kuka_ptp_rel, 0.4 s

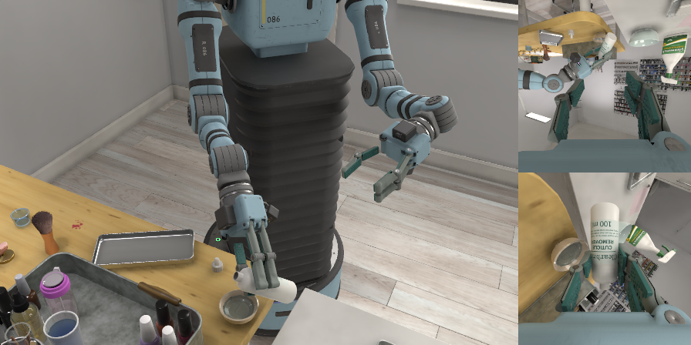R joints 34 6 69 6 -44 59, 661 -257 78, 85 -2 -52, 46 48 74, 37. L joints 37 -3 72 65 -73 -65, 560 -15 172, 38 -89 -26, 92 39 0, 68. Torso joints 281. Camera 1219 -423 721, -78 24 -58, 29 96 0

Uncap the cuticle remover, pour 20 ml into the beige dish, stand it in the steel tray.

R: PTP_REL {A1 0.08, A2 -0.44, A3 0.49, A4 -1.81, A5 -0.49, A6 -0.23}
R: GRIP(25.7)
